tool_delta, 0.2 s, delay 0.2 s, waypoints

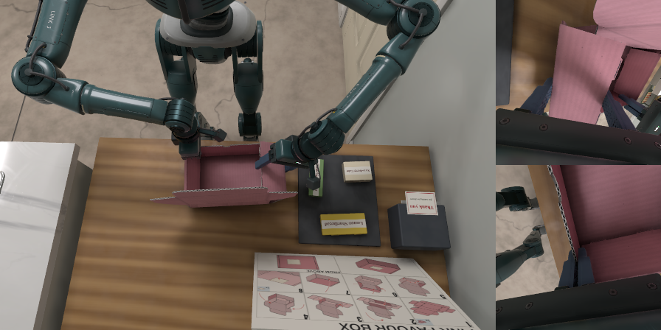R -166 868 340, 2 100 -1, 5 -1 -100, 2. L 44 835 278, -53 85 -4, -85 -53 -3, 73. Base. Camera 920, -2 95 32, 100 3 0

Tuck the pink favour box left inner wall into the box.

R501499502501500499498 L500507507500500499491 B500500500
